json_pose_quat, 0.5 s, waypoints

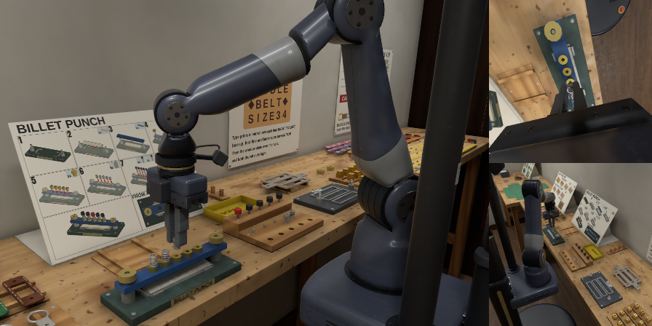R 298 360 96, 0 0 -100, -100 -1 0, 13. Base. Camera -239 779 413, 65 -72 -26, -74 -68 3
{"arm": {"position": [0.298, 0.360, 0.096], "rotation": [0.001, -0.711, 0.704, 0.002], "gripper": 0.013}, "base": [0.000, 0.000, 0.000]}

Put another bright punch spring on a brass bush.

{"arm": {"position": [0.299, 0.360, 0.082], "rotation": [0.002, -0.710, 0.704, 0.003], "gripper": 0.000}}
